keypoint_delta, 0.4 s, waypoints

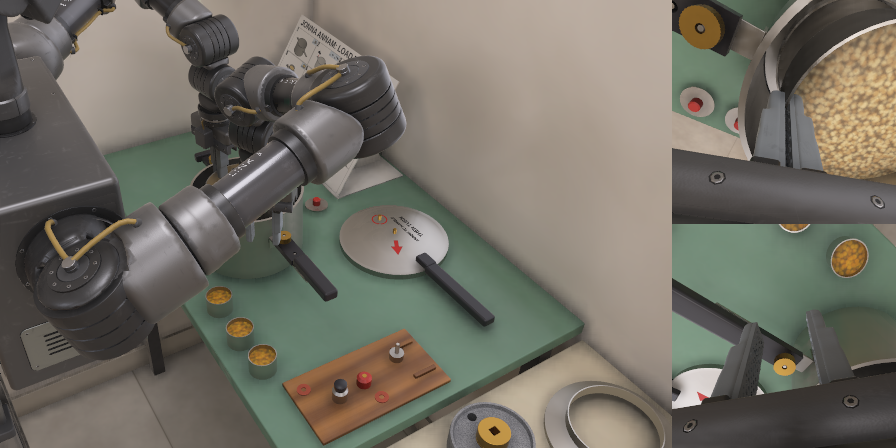R -98 791 960, 0 100 0, -99 0 16, 35. L -209 837 1220, -1 100 1, 74 1 -68, 2. Base. Camera 988, 2 62 78, 100 -3 0

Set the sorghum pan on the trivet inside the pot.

R500500500499500499500499500 L498514500500500502506500496 B500500500
